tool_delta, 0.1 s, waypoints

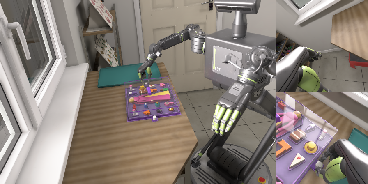R -25 737 1421, 9 96 -25, -95 0 -32, 5, tips 15 32 124, 15 61 125, 7 44 67, -10 40 59, -21 40 54. L 242 520 671, 0 100 0, 82 0 57, 96, tips 15 12 123, 21 -106 124, 4 -106 125, -13 -107 122, -28 -104 102. Base. Camera 762, -5 49 87, 99 11 0

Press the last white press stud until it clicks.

R500500498500500500495t502516495i503484494m500500498r500501499l500501499 L500500500500500500500 B500500500
